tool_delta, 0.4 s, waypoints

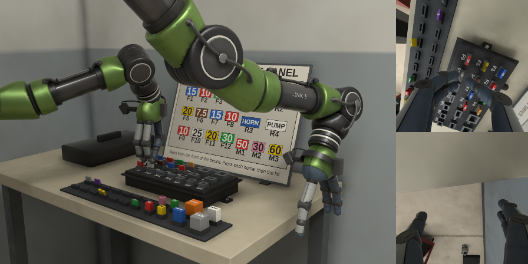R 239 371 844, 0 100 0, 66 0 75, 126, tips 0 -75 146, 12 74 147, -12 74 147. L -122 294 1060, -4 100 -6, 41 7 91, 11, tips 0 14 145, 12 -14 147, -12 -13 146. Base. Camera 376, 0 22 98, 100 1 0

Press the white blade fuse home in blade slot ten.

R500500500500500500500 L501496497492500529501t500499500i500500500m500500500 B500500500
